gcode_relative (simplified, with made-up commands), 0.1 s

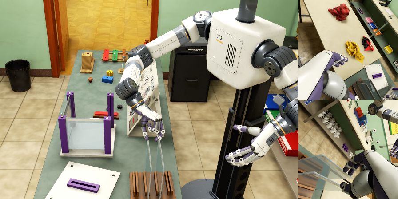R 529 62 252, 23 40 -89, -78 63 8, 23, tips 15 28 124, 24 65 126, 6 66 125, -10 40 66, -21 39 59. L 428 381 422, 36 -79 -49, -72 -57 39, 96, tips 15 12 123, 21 -106 124, 4 -106 125, -13 -107 122, -28 -104 102. Base. Camera 1146 944 1134, -47 -70 -54, -85 53 5

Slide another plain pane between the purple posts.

T1 G91 G1 X-5.2 Y9.3 Z-3.3 A-0.3 B0.1 C2.6 S22.8
